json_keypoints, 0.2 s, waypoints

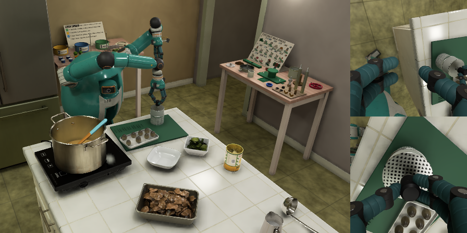R 456 71 153, 4 0 -100, 97 23 4, 13, tips 0 -16 144, 12 13 146, -12 15 146. L 277 309 307, 28 -11 -95, 80 -53 29, 26, tips 0 22 146, 12 -21 146, -12 -21 146. Base. Camera 1594 -1388 1115, -49 71 -50, 80 59 6
{"right": {"points": [450.6, 71.5, 273.4, 439.7, 67.3, 152.8, 471.9, 75.0, 154.2], "thumb": [0.0, -16.0, 143.5], "index": [11.5, 13.1, 145.5], "middle": [-11.5, 15.4, 146.0]}, "left": {"points": [242.8, 321.7, 420.9, 294.9, 296.8, 313.3, 258.1, 321.1, 299.7], "thumb": [0.0, 22.0, 145.5], "index": [11.5, -21.2, 146.4], "middle": [-11.5, -21.4, 146.4]}, "base": [0.0, 0.0, 0.000]}

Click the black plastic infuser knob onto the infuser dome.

{"right": {"points": [449.8, 72.6, 277.4, 445.1, 68.9, 157.1, 464.5, 73.7, 157.8], "thumb": [0.0, 24.4, 115.2], "index": [11.5, -21.6, 124.9], "middle": [-11.5, -20.7, 125.9]}, "left": {"points": [243.1, 321.9, 420.7, 295.3, 296.8, 313.0, 258.2, 321.4, 299.4], "thumb": [0.0, 22.5, 145.6], "index": [11.5, -21.8, 146.4], "middle": [-11.5, -21.6, 146.6]}, "base": [0.1, 0.0, 0.000]}
